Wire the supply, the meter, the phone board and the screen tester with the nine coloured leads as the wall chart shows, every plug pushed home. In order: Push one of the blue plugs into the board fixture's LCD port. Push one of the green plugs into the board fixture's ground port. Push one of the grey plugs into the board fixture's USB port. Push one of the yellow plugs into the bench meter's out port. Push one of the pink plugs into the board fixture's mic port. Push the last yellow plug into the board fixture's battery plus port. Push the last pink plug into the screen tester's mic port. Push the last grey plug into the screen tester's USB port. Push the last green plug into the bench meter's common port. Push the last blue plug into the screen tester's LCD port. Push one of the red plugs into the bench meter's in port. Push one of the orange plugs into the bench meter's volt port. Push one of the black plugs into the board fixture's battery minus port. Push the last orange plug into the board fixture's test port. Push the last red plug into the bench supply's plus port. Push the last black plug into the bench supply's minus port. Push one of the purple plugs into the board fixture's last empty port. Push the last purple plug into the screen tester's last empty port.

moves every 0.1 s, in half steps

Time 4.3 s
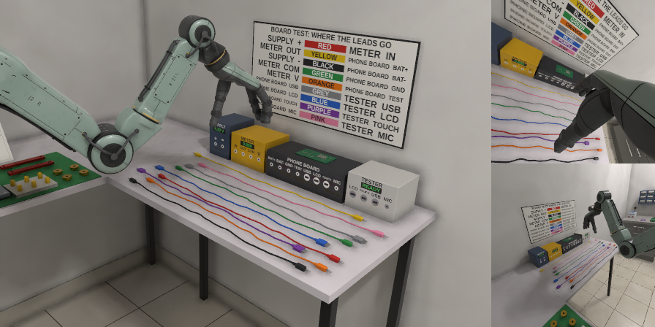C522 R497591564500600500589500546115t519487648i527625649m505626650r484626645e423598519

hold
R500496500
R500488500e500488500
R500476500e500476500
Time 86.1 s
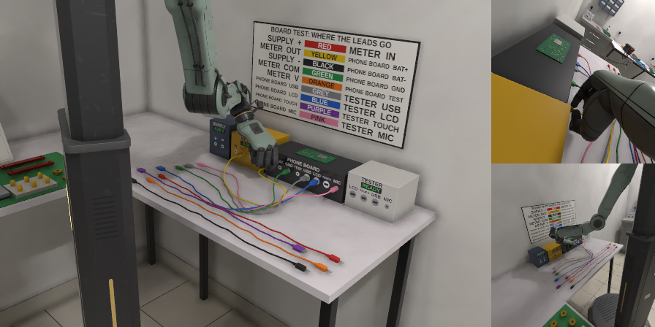C522 R519649616507600505561500420000t515545628i524566633m508554576r487552568e477572554

R498500501
R491500489
R483500481503500497500
R479500479507498490500
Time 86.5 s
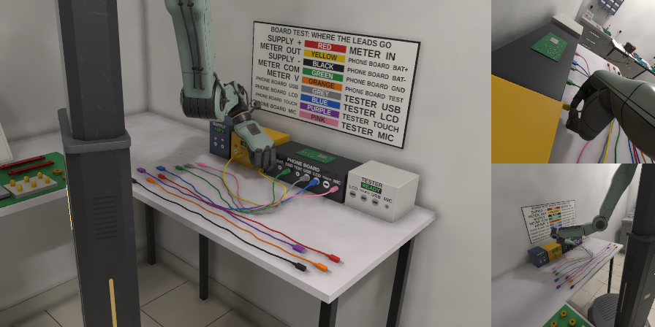C522 R517649614509599508561500421000t521544629i525562631m508554576r487552568e475574549

R475498474511498484500
R477498473514498483500
R482498480511498486500
R490500487507500490500
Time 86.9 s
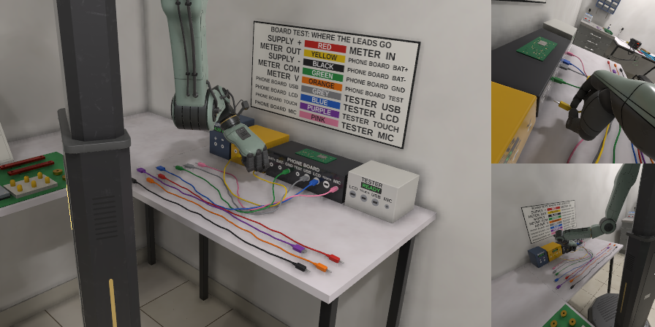C522 R513648609520597516562500422000t521544629i525562631m508554576r487552568e471578538

R495500494504500494500
hold
hold
hold
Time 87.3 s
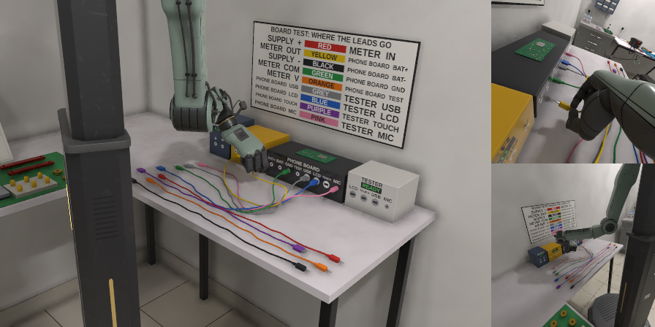C522 R513648608522596517562500422000t521544629i525562631m508554576r487552568e471579536

R509500509492496510500
R519500518483492521500
R522500519482492523500
R516502517483494521500
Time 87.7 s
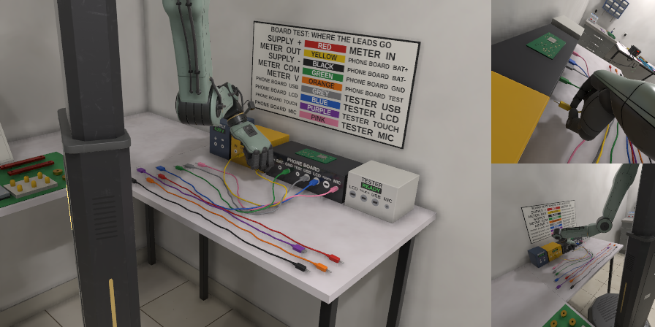C522 R516649611507599507566500425000t521544629i525562631m508554576r487552568e473577543

R513500514490496511500
R509498509
R507498506
R508498507
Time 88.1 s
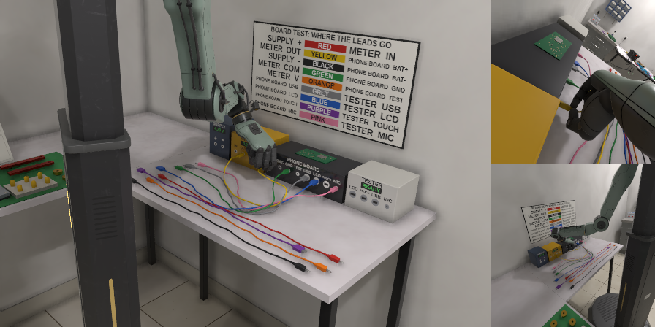C522 R517648613504600504567500426000t521544629i525562631m508554576r487552568e475575548

R510498513
R513498518
R515498524
R513498518
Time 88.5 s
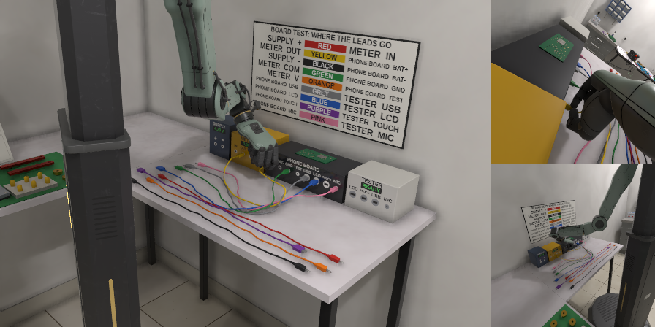C522 R519649615504600503567500426000t520545629i525563632m508554576r487552568e476574550

R512496517
R513496520
R513498520
R513498520
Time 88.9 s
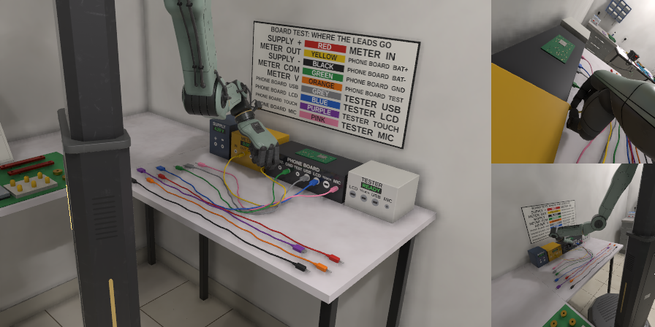C522 R519648615504600503567500426000t520545629i525563632m508554576r487552568e477573552

hold
hold
R506498508t503507496r500500499
R500500500500500500500t503502498i501497496m500500503r500499502
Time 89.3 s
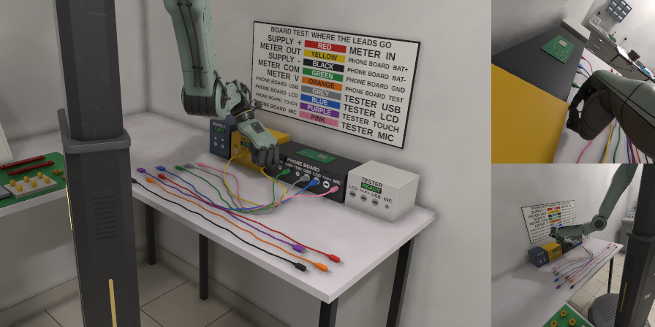C522 R519648615504600504567500426000t521545629i525563632m508554576r487552568e477573551

R498500495t502493500i499510498m500499507r500499506
R495496494t502487499i498518499m500497509r500497511
R490474492500496500500t500486501i497518501m499499509
R483452492501490502500i499510501m499500507r500499505
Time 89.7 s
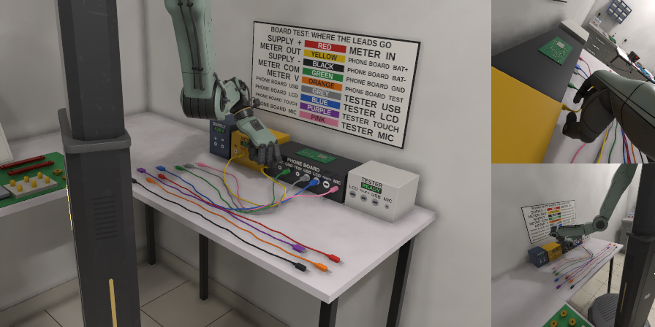C522 R518644614504600504569500427015t522532629i523581630m508551587r487549578e476574549

R471448500501476502500t500496500r500500502
R460458509500460500500m500501502
R457480513502452499500
R457498517503450501500
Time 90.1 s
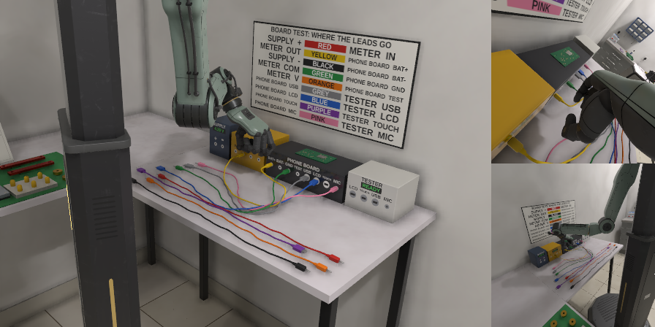C522 R509637616502600505587501451018t522530628i523583631m508553590r487549580e472578540

R460504518501448502500
R461504520502448504500
R460502518503450503500
R460502518503450503500
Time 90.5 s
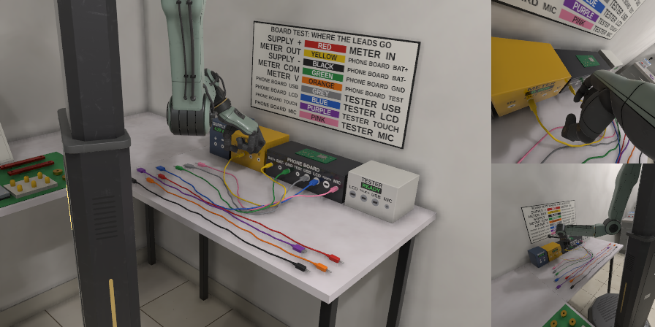C522 R500638620498600506599503488018t522530628i523583631m508553590r487549580e469580531

R461502520503450503500
R461500520503450503500
R462502517502450504500
R461506520502450504500
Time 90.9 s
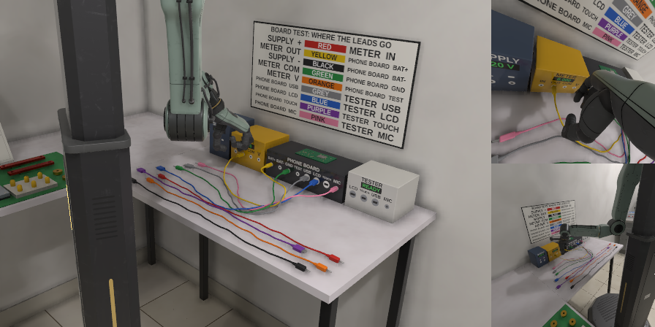C522 R491638625494600505596505527018t522530628i523583631m508553590r487549580e469581524

R461512520503452503500
R461516520502452504500
R461524520502450504500
R462532519502450504500
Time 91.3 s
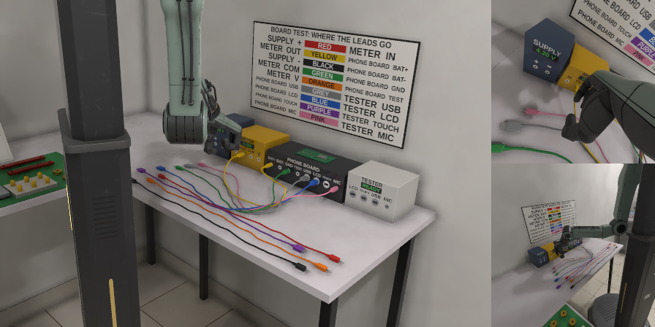C522 R482643629491600502579506561018t522530628i523583631m508553590r487549580e469581520

R468536517502458504500
R475532513502468504500
R482526508501476502500
R487522506501484502500
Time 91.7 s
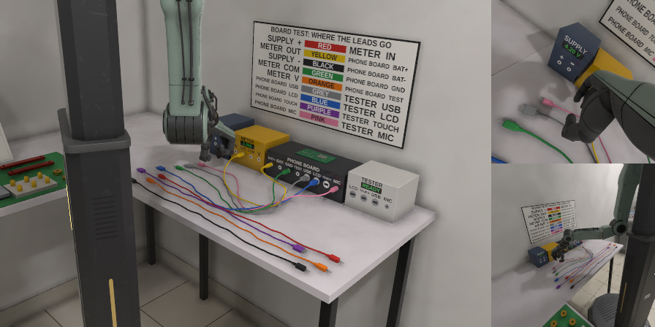C522 R477649632489599500563507578018t522530628i523583631m508553590r487549580e469581520

R493512503501492502500
R498504501
hold
hold
R485514511500498500500t500503500i500496500
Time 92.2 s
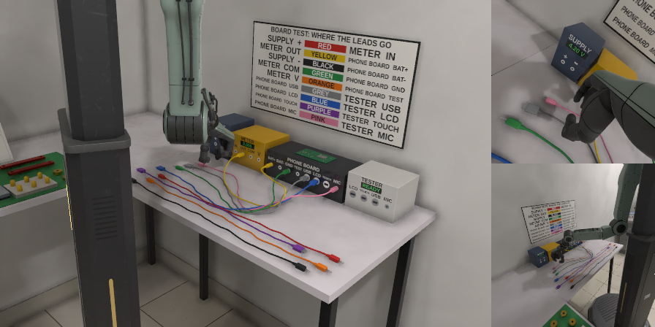C522 R476651632488599500561507579018t522530628i523582631m508553590r487549580e469581520

R471528524t500505500i501495500
R469532525500496500500i501495500
R476530520i501495500
R487524510t500502500i500495500
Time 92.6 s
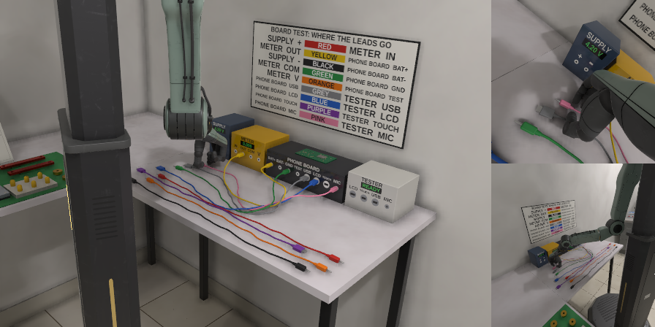C522 R470658637489599499559507580010t523535629i524576631m508553590r487549580e468580526

R497514503i500495500
R502506499t500503500i500495500
R501506497t500503500i501495500
Rt500504500i501495500
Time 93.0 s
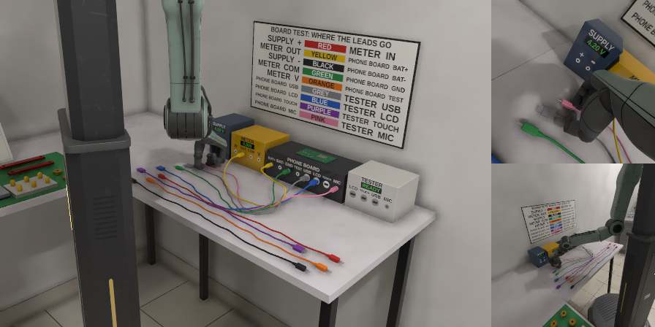C522 R470659637488599500559507580004t523538629i525569630m508553590r487549580e468580527

Ri500495500
Rt500504500i500496501
Rt499504500i500496501
Rt500505500i501496500
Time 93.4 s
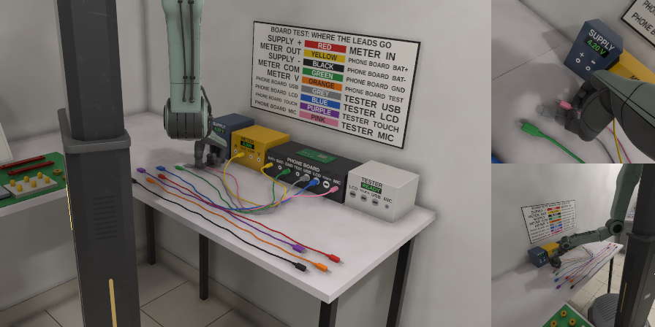C522 R470659637488599500559507580000t522542629i525564631m508553590r487549580e468580527

Rt500505500i500499500
Rt500502499i500498499
Rt501505497i501495498m500500497r500500497
Rt501507496i501492496m500500496r500500496
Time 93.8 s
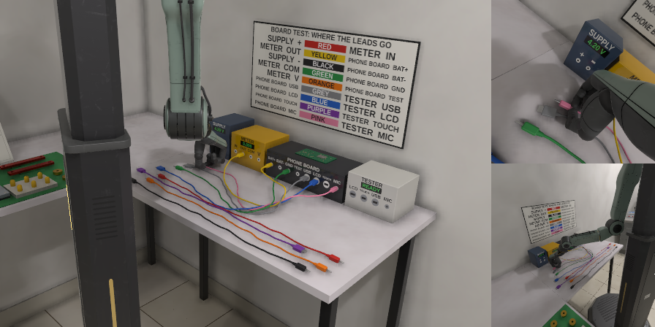C522 R470659637488599500559507580000t522544629i525563630m508553588r487549578e468580527

R502498499
R501492497i501494497m500500496r500500497
R501478497502506499500t501504498i501496498m500500496r500500497
R505466496502516499500m500500496r500500497
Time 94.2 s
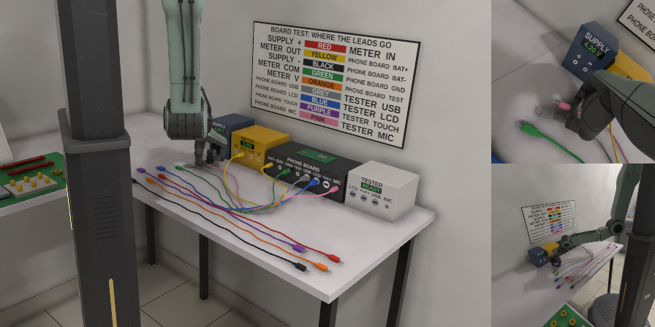C522 R471656637489599501562506578000t522544629i525563630m508553583r487549574e468581526

R513454490501524502500i501496498r500501498
R523444479501532502500
R547440459503538501500
R571444439503540501500
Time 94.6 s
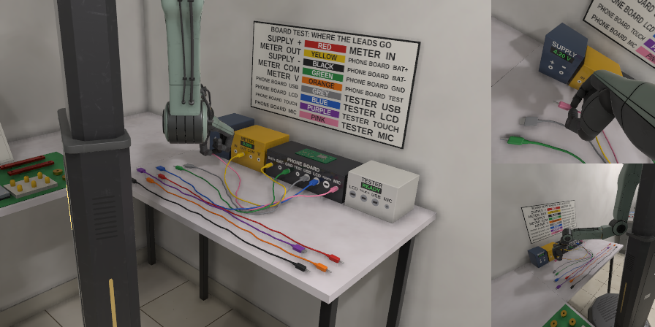C522 R479643630488599506580506560000t522544629i526563630m508553581r487550572e468581521

R585460425503542501500
R591476420500542500500
R596486420499540498500
R596492420501540497500
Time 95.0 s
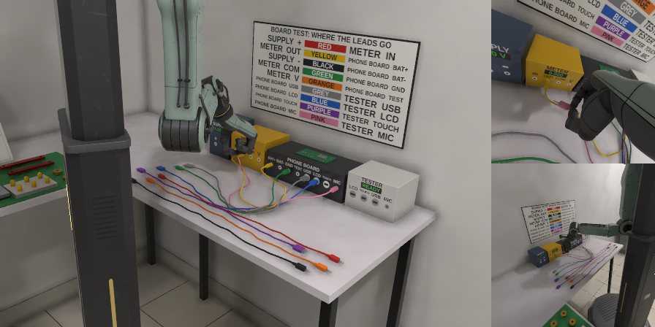C522 R499638613490599511594506533000t522544629i526563630m508553581r487550572e469581509

R595494418502540499500
R595496418502540499500
R595498418501542497500
R595500418500542496500
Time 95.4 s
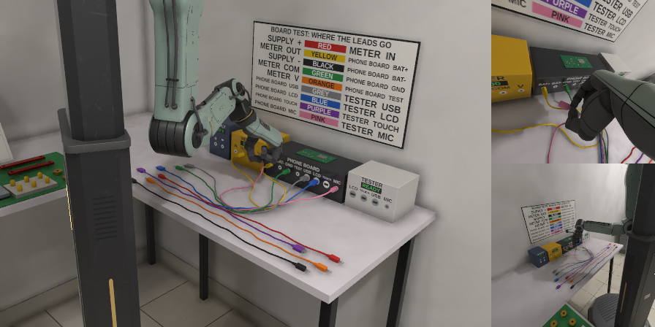C522 R520637596494599516600506502000t522544629i526563631m508553581r487550572e465581501

R596500420500540496500
R596500420501540497500
R596502420501540497500
R596504420502538495500
